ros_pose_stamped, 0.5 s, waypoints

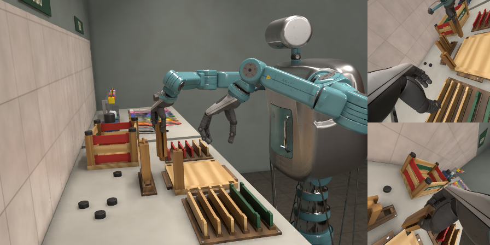R 605 -119 1033, 0 0 -100, 42 -91 1, 26, tips 15 25 124, 21 66 125, 4 67 125. L 468 312 1077, 0 0 -100, -91 42 0, 48, tips 15 -16 125, 21 -78 125, 4 -79 126. Base. Camera 735 1334 1338, -15 -97 -19, -98 17 -5
right_pose: {position: {x: 0.6053, y: -0.1193, z: 1.0333}, orientation: {x: 0.976, y: 0.216, z: 0.002, w: 0.003}}
right_gripper: {position: 0.0261}
right_thumb: {thumb_x: 0.0154, thumb_y: 0.0253, thumb_z: 0.1240}
right_index: {index_x: 0.0214, index_y: 0.0660, index_z: 0.1253}
right_middle: {middle_x: 0.0042, middle_y: 0.0668, middle_z: 0.1251}
left_pose: {position: {x: 0.4676, y: 0.3118, z: 1.0774}, orientation: {x: -0.540, y: 0.842, z: 0.001, w: 0.000}}
left_gripper: {position: 0.0476}
left_thumb: {thumb_x: 0.0148, thumb_y: -0.0157, thumb_z: 0.1245}
left_index: {index_x: 0.0212, index_y: -0.0780, index_z: 0.1254}
left_middle: {middle_x: 0.0042, middle_y: -0.0786, middle_z: 0.1257}
base: {forward: 0.0000, left: 0.0000, turn_left: 0.000}

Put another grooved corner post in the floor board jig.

right_pose: {position: {x: 0.5772, y: -0.1323, z: 1.0229}, orientation: {x: 1.000, y: 0.004, z: 0.002, w: 0.002}}
right_gripper: {position: 0.0111}
right_thumb: {thumb_x: 0.0164, thumb_y: 0.0355, thumb_z: 0.1217}
right_index: {index_x: 0.0210, index_y: 0.0591, index_z: 0.1236}
right_middle: {middle_x: 0.0042, middle_y: 0.0637, middle_z: 0.1241}
left_pose: {position: {x: 0.4678, y: 0.3118, z: 1.0772}, orientation: {x: -0.540, y: 0.842, z: 0.001, w: 0.000}}
left_gripper: {position: 0.0475}
left_thumb: {thumb_x: 0.0150, thumb_y: -0.0159, thumb_z: 0.1245}
left_index: {index_x: 0.0212, index_y: -0.0773, index_z: 0.1254}
left_middle: {middle_x: 0.0042, middle_y: -0.0787, middle_z: 0.1256}
base: {forward: 0.0001, left: 0.0000, turn_left: 0.000}
